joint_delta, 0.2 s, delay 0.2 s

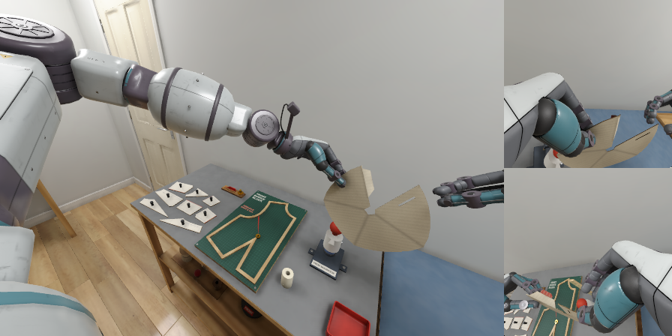R joints 105 65 -66 118 100 -52 78, 656 -112 432, -19 85 -50, 95 4 -31, 23, tips 21 36 153, 30 80 154, 6 80 154. L joints -18 125 38 119 141 -12 38, 664 86 399, -16 -82 -54, -99 11 13, 0, tips 20 -47 153, 26 -63 154, 6 -65 153. Torso joints 462. Base. Camera 200 52 649, 72 50 -48, 57 -82 0

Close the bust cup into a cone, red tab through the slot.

R499558485632250524725499t500500500m500500500 L499501501498500499500501t504480493i503518492m500503499 B500500500
